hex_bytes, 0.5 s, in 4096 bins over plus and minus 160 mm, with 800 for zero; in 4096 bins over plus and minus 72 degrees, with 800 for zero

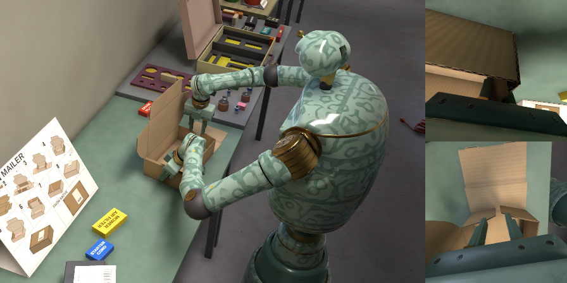R 71 1234 1672, -1 100 1, 95 1 -32, 39. L -40 1282 1437, -45 87 21, -43 -1 -90, 15. Base. Camera 2115, 7 61 79, 99 -11 0

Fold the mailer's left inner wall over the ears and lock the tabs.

800800800800800800A2885F7EC8A87FB7F4801D16800800800
